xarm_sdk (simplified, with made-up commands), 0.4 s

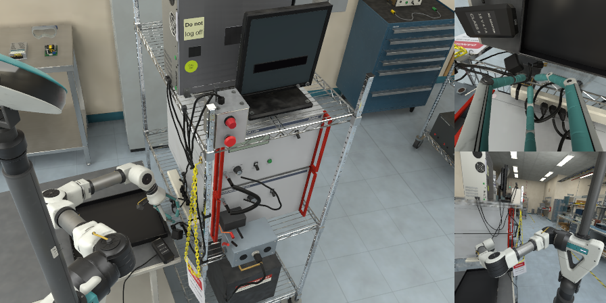R 208 -676 67, -32 -26 -91, 64 -77 -1, 23, tips 0 -18 199, 15 9 200, -16 9 199. Base. Camera -617 267 1608, 38 -63 -67, -82 -57 6
arm.set_servo_cartesian([207.8, -675.9, 67.0, -179.7, 24.4, 40.2])
arm.set_gripper_position(113)
arm.move_thumb(0.0, -18.3, 199.5)
arm.move_index(15.5, 9.0, 199.9)
arm.move_middle(-15.5, 9.1, 199.3)
base.move(0.0, 0.0, 0.0)

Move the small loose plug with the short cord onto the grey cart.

arm.set_servo_cartesian([200.4, -684.4, 36.0, -179.7, 24.4, 40.2])
arm.move_thumb(0.0, -18.3, 199.4)
arm.move_index(15.2, 8.5, 199.8)
arm.move_middle(-14.9, 8.7, 199.2)
base.move(0.0, 0.1, 0.0)
